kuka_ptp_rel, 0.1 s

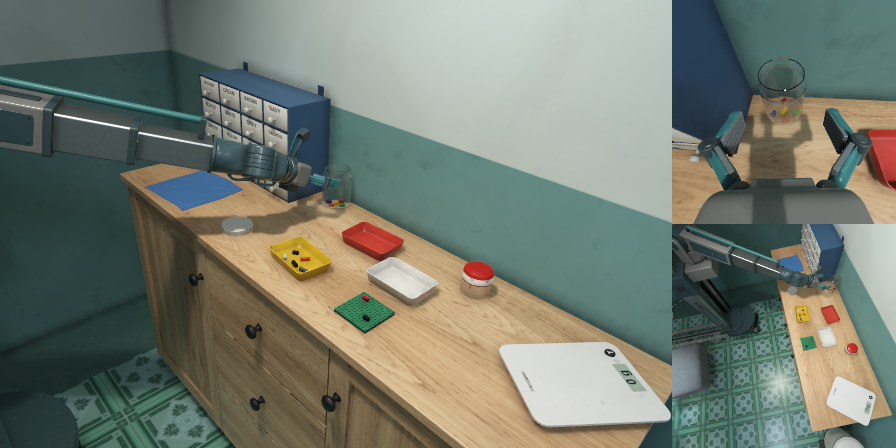R joints 29 76 125 127 64 -34 -76, 859 -310 98, 89 9 -44, 10 -99 0, 96. Torso joints 683. Camera 86 -1166 613, 61 62 -49, 73 -68 4

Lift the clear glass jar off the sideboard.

PTP_REL {A1 -0.52, A2 -0.14, A3 4.7, A4 4.7, A5 0.02, A6 0.51, A7 0.13}
